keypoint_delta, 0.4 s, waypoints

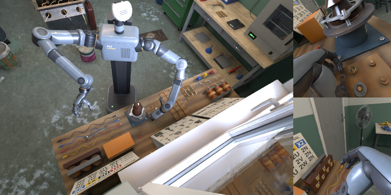R -294 1019 398, 36 76 -54, -84 1 -55, 72, tips 17 2 124, 28 91 125, 6 91 124, -13 40 66. L 222 1337 513, -10 99 11, 76 0 65, 13, tips 18 -26 108, 26 -67 109, 6 -44 74, -13 -40 66. Base. Camera 1344, 11 88 46, 99 -12 0

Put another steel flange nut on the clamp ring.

R500500500504500503496500498t500500500i500500500m500500500r500500500 L500501500494500495506500506t500495500i500508500m500500499r500500500 B500500500
